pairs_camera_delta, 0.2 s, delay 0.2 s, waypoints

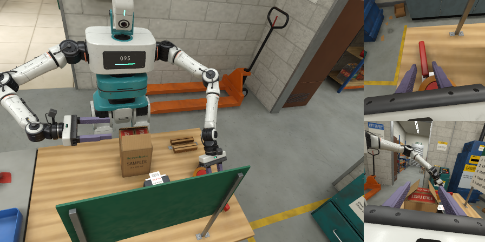R -312 30 931, 93 -4 36, 29 70 -66, 84. L 170 318 1081, 16 98 13, -88 20 -43, 47. Base. Camera 1793, 17 -72 -67

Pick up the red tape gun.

R: position x=+0 y=+0 z=+0 rotation rx=+0.7 ry=-0.3 rz=+0.4 | L: position x=+8 y=+39 z=+4 rotation rx=-0.1 ry=-0.3 rz=-0.5 | base forward=+0 left=+0 turn_left=+0.0
